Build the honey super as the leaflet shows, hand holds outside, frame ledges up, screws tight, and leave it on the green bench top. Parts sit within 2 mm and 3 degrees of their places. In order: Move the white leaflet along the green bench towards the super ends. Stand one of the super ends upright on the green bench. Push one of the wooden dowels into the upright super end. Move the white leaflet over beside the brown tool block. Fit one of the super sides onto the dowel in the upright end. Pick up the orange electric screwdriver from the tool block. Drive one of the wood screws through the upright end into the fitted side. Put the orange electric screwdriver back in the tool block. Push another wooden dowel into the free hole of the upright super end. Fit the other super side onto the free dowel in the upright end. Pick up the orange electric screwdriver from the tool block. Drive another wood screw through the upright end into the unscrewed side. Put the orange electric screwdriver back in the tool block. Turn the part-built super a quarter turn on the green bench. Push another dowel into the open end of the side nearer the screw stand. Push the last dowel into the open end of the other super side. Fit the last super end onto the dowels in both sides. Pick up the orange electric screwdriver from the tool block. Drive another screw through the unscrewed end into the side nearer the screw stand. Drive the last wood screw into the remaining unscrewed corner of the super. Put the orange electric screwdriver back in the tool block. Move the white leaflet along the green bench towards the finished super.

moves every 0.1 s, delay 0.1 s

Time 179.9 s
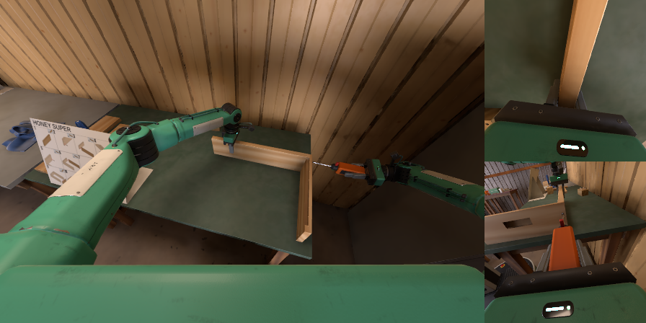C550 R615648362407524527527499596042e652579271 L488652398500600499474499403022e425579331 E500550

hold
R485500502
hold
hold
hold
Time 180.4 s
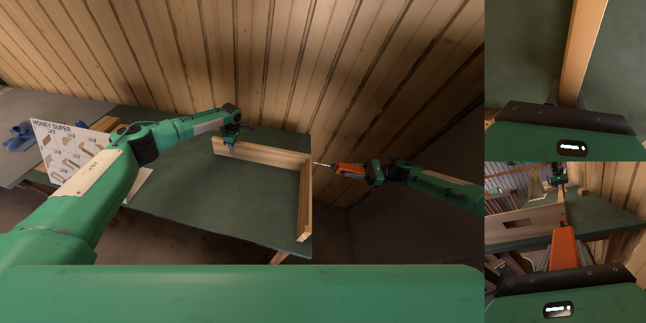C550 R614648362407524527528499596042e652579271 L488652398499600499474499403022e425579331 E500550

R486499503
hold
R486499502
hold
R486499502
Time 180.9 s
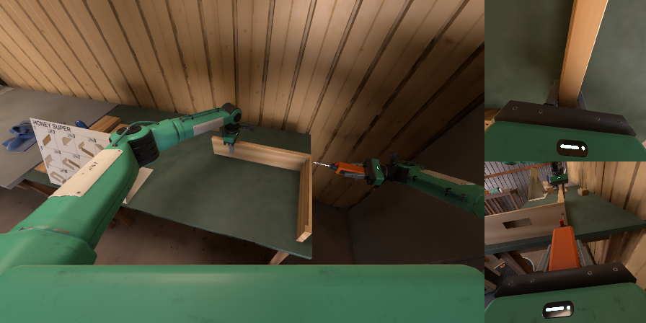C550 R614648362407524527527499596042e652579272 L488652398499600499474499403022e425579331 E500550

hold
R486499502
R485500502
hold
hold
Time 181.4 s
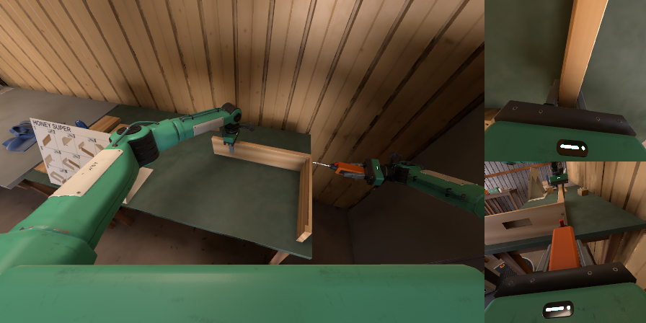C550 R614648362407524527528498596042e652579271 L488652398499600499474499403022e425579331 E500550

R486499503
hold
R485499503
hold
hold
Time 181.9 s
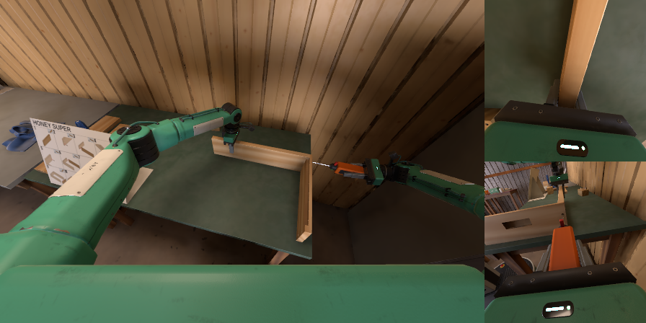C550 R614648362407524527527498596042e652580272 L488652398499600499474499403022e425579331 E500550

hold
hold
hold
hold
hold
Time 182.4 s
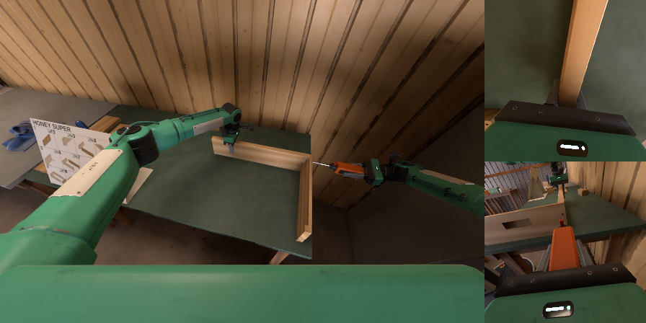C550 R613648362407524527527498596042e652580272 L488652398499600499474499403022e425579331 E500550

hold
hold
hold
hold
hold
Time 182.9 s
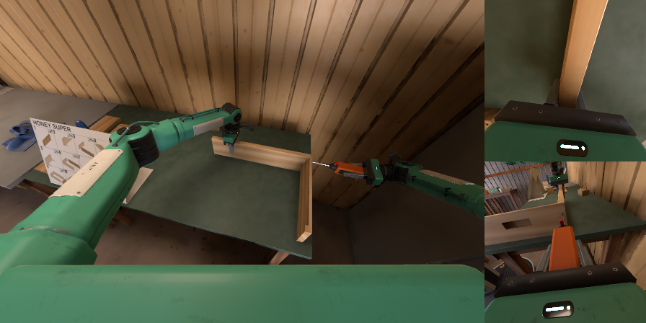C550 R613648362407524527527498596042e652580272 L488652398499600499474499403022e425579331 E500550

hold
R486499502
hold
hold
hold
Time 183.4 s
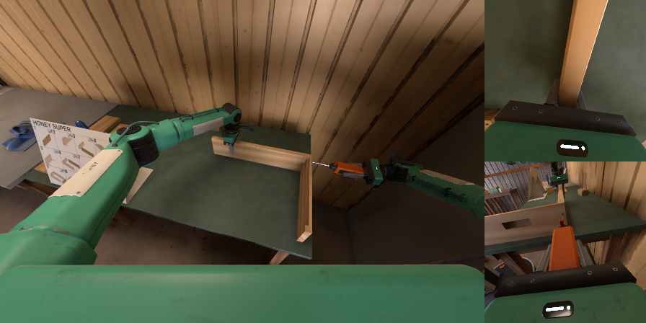C550 R613647362407524527527498596042e652579272 L488652398500600499474499403022e425579331 E500550

R485500502
hold
hold
R485499503 L513499495
hold
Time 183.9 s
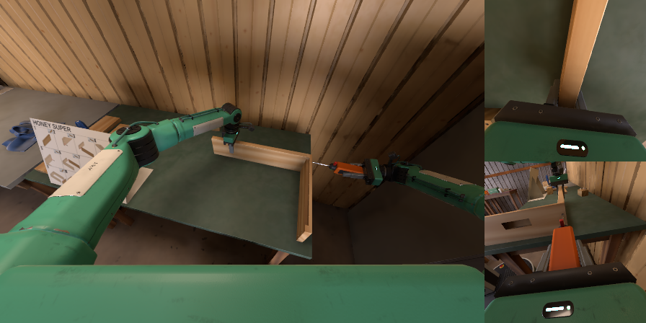C550 R613648362407524527528498596042e652580272 L488652398500600500474500403022e425579331 E500550

hold
hold
R484499503
hold
L513499494
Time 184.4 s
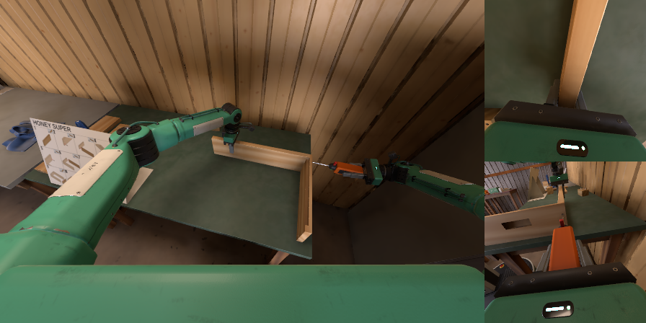C550 R613647362407524527527498596042e652579272 L488652398500600500474499403022e425579331 E500550

hold
R484500503
hold
hold
R484499503
